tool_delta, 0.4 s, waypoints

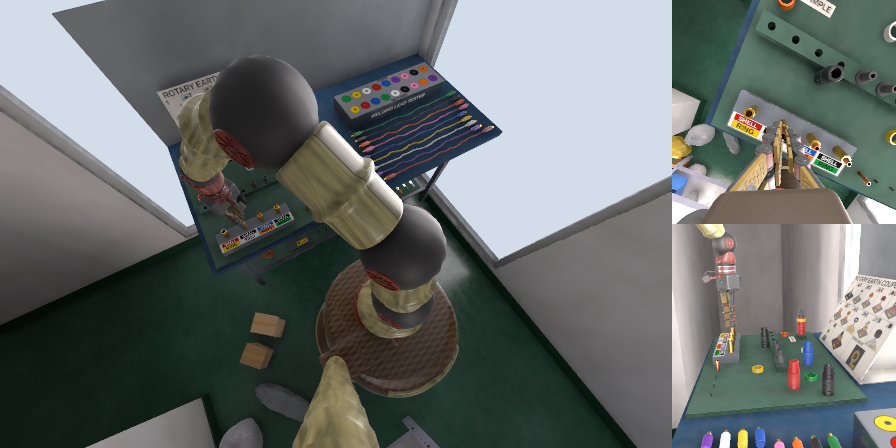R -324 768 370, -1 100 1, 52 0 85, 5. Camera 1736, 0 91 42, 100 0 0

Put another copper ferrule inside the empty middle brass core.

R500500512500500500495
